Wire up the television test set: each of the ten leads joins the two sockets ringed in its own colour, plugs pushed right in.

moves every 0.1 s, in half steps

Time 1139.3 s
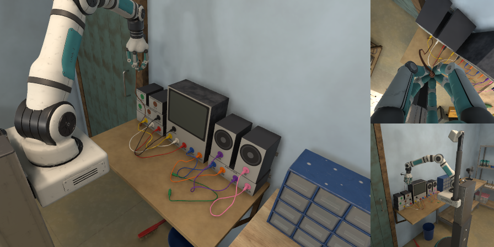C533 R450607540502600508546506412011t500484644i514495644m507508645r492510644l490496645e427519438

Rt503515490
Rt504515490
Rt504515490
Rt504515491
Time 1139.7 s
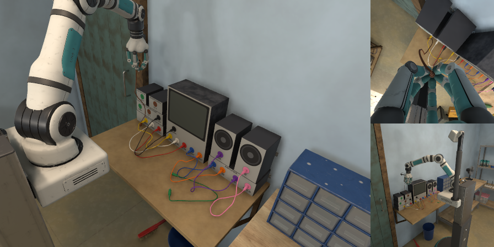C533 R450607540502600508546506412011t500484644i514495644m507508645r492510644l490496645e427519438

Rt504515491r506492495
Rt504515491
Rt504515491
R500496497t504515490
Rt504515490
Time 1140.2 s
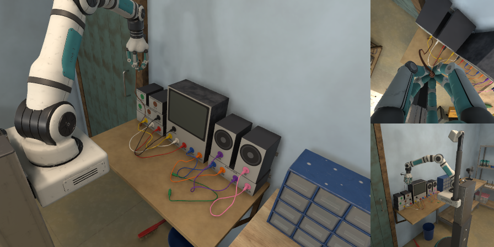C533 R450607540502600508546506412011t500484644i514495644m507508645r492510644l490496645e427519438

Rt504515490
Rt504515491
Rt504515491
R497498494t504515491
R496500493t504515490
R487502490499500501500t504515490l529516472
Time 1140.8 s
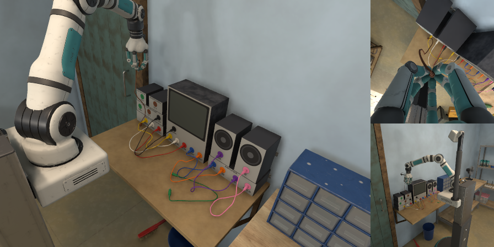C533 R450607540502600508546506412011t500484644i514495644m507508645r492510644l490496645e426519438

R471508484t504515490
R455514477496500501500t504515490
R445518469496500501500t504515490
R443520466496500501500t504515490
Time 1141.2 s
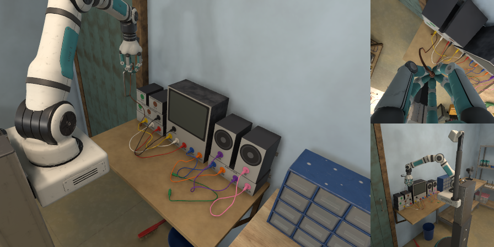C533 R441610536501600505546504411011t500484644i514495644m507508645r492510644l490496645e423517436

R441520465t504515490
R441518465499500501500t504515490
R441516462496500501500t504515490
R440514461t504515490
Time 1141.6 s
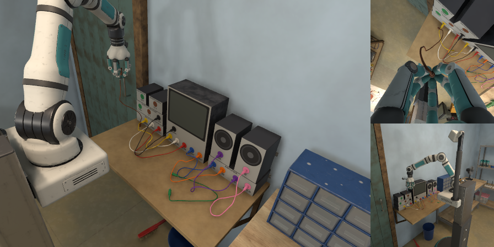C533 R428615528501600503546502411011t500484644i514495644m507508645r492510644l490496645e419514432

R440514461t504515490
R443512461499500501500t504515490
R444516459t504515490
R444518459499498501500t504515490i474494483
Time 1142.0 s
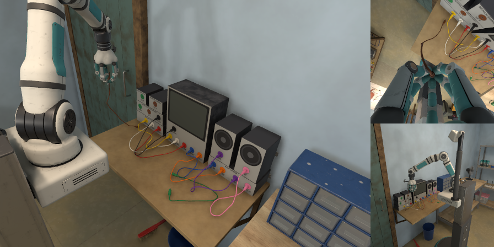C533 R415619520501600502546501411011t500484644i514495644m507508645r492510644l490496645e415511427

R446522455499494501500t504515490
R450524454499488501500t504515491
R456530454497482500500t504515491
R464538454499478501500t504515491
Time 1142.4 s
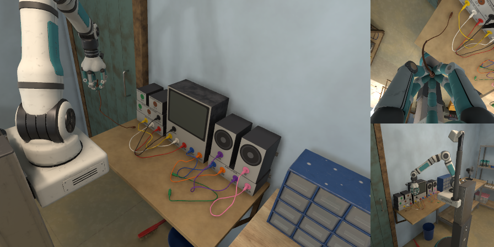C533 R404625510501600500554500416011t500484644i514495644m507508645r492510644l490496645e411510423

R474546456500472500500t504515490
R485552459500470500500t504515490
R495558460499472501500t504515490
R504560463500474500500t504515490
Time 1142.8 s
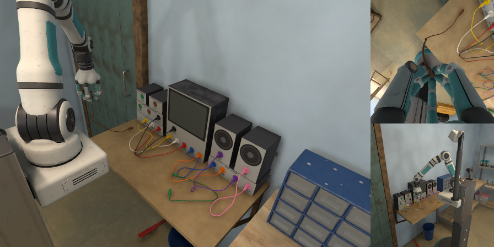C533 R400637502500600500571499429011t500484644i514495644m507508645r492510644l490496645e410510423

R509558466500478500500t504515490
R510554470500484500500t504515490
R510544476501492501500t504515490
R509532480501496501500t504515490
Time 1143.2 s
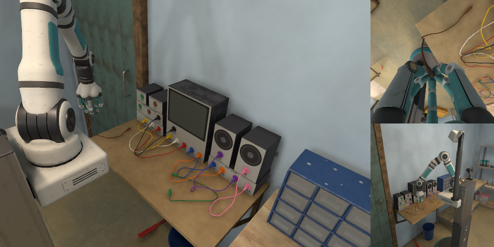C533 R402649496500600500579500439011t500484644i514495644m507508645r492510644l490496645e410511427

R504518487t504515490l529516471
R502506493t504515490
R501500496t504515490
Rt504515490r505492495
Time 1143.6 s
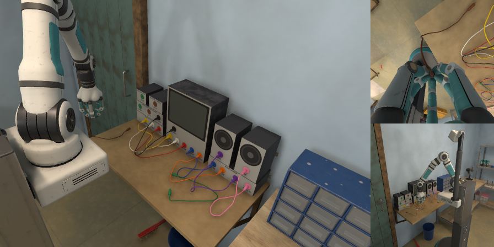C533 R402652494500600500579500439011t500484644i514495644m507508645r492510644l490496645e410512428

Rt504515490
Rt504515491m475476471
Rt504515491
Rt504515491
Rt504515490
R500498500t504515490l530515471
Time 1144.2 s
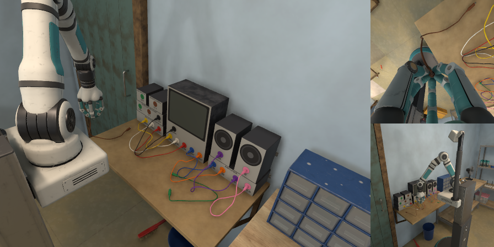C533 R402652494500600500579500439011t500484644i514495644m507508645r492510644l490496645e410512428

Rt504515490
Rt504515490i474495483
Rt504515490
R501498496t504515490
R503500494t504515491
R506504492500498500500t504515491
